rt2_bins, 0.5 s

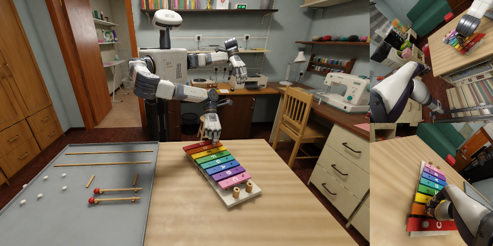R 570 -127 78, 2 0 -100, 77 -64 1, 0, tips 14 41 124, 23 48 125, 6 51 125, -10 41 61, -21 40 55. L 445 201 310, 1 0 -100, -88 48 0, 96, tips 15 12 123, 21 -106 124, 4 -106 125, -13 -107 122, -28 -104 102. Base. Camera 974 -717 533, -65 62 -45, 69 72 -1

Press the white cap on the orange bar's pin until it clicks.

0 116 99 173 128 129 131 255 128 120 129 129 136 129 128 135 129 128 128 130 128 128 130 128 128 128 128 128 128 0 128 128 128 128 128 128 128 128 128 128 128 128 128 128 128 128 128 128
